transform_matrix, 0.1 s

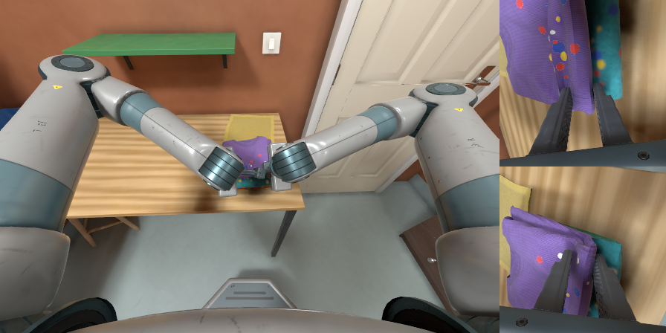R 519 -73 92, 59 7 -80, -80 -9 -59, 28. L 503 71 92, 59 7 -80, -80 -9 -60, 28. Base. Head 0 49. Camera 134 -1 555, 66 0 -75, 0 -100 0
right matrix: 0.113 -0.799 0.590 0.519 -0.994 -0.092 0.066 -0.073 0.002 -0.594 -0.805 0.092; gripper: 0.028
left matrix: 0.111 -0.798 0.593 0.503 -0.994 -0.088 0.068 0.071 -0.002 -0.597 -0.802 0.092; gripper: 0.028
base: 0.000 0.000 0.000
head: -0.002 0.851

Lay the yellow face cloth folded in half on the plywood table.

right matrix: 0.113 -0.807 0.579 0.517 -0.994 -0.092 0.066 -0.073 0.000 -0.583 -0.813 0.094
left matrix: 0.111 -0.806 0.582 0.501 -0.994 -0.090 0.064 0.071 0.001 -0.586 -0.811 0.093
head: -0.004 0.851
